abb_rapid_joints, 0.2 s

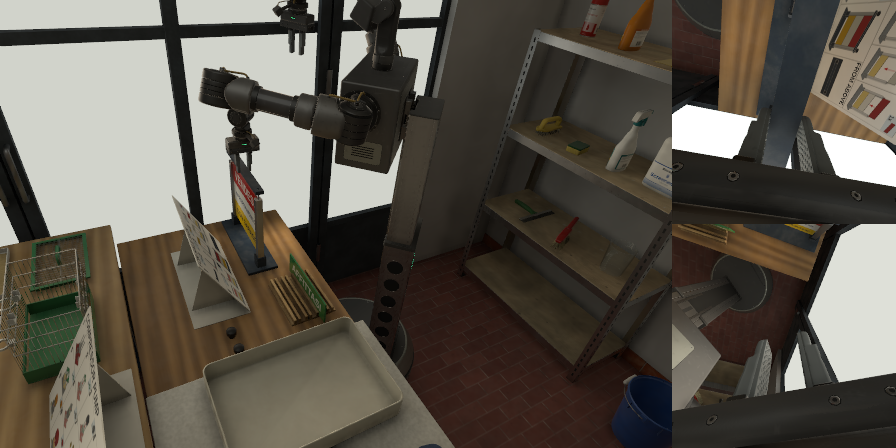R joints 153 17 -106 109 -73 58 -73, 377 -114 746, 0 0 -100, 97 -26 0, 29. L joints 99 13 -112 102 -68 5 133, 493 101 361, 0 0 -100, 71 70 0, 29. Torso joints 915. Base. Camera -186 1386 1165, 19 -79 -59, -95 -29 7
T_ROB_R: MoveAbsJ [152.8,16.9,-105.6,108.9,-73.2,57.7,-72.5], vmax, fine, tool0;
T_ROB_R: g_MoveTo 29.5;
T_ROB_L: MoveAbsJ [99.4,12.5,-112.4,102.0,-68.4,4.7,133.0], vmax, fine, tool0;
T_ROB_L: g_MoveTo 29.4;
Set_torso [914.8];
Set_base [0.0,0.0,0.0];

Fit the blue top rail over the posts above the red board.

T_ROB_R: MoveAbsJ [152.8,16.9,-105.5,108.9,-73.1,57.7,-72.4], vmax, fine, tool0;
T_ROB_L: MoveAbsJ [98.3,12.5,-112.8,101.6,-67.9,3.7,132.6], vmax, fine, tool0;
T_ROB_L: g_MoveTo 0.0;
Set_base [-0.1,0.0,0.0];
